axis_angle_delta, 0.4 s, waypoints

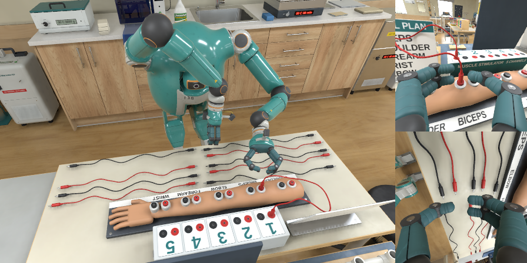R 402 -38 89, 20 -19 -96, 95 -20 24, 21, tips 0 -20 130, 12 19 131, -12 18 130. L 645 56 132, 89 -42 -19, -43 -90 2, 22, tips 0 20 129, 12 -19 131, -12 -19 131. Base. Camera 1050 -325 780, -70 25 -67, 35 94 -1

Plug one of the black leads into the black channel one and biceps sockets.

right position: -2.4 -0.1 -2.4; rotation: -0.96 0.26 0.14 4.8; gripper: 2.1; thumb: 0.0 0.0 0.0; index: 0.0 0.0 0.1; middle: 0.0 0.0 0.0
left position: -2.9 5.1 6.8; rotation: 0.83 0.33 -0.45 13.3; gripper: 2.1; thumb: 0.0 0.0 0.0; index: 0.0 0.0 0.0; middle: 0.0 -0.1 0.0
base: 0.0 0.0 0.0
